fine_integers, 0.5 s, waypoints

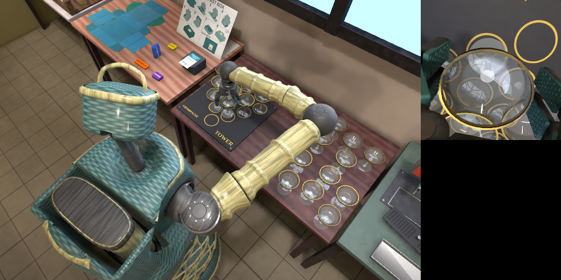R 674 72 149, -1 1 -100, -35 94 1, 91. Base. Camera -116 -419 1279, 42 33 -85, 57 -82 -3
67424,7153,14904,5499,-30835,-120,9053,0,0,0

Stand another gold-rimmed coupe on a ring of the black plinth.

67375,6874,13504,5479,-30847,-113,8079,-25,0,-1
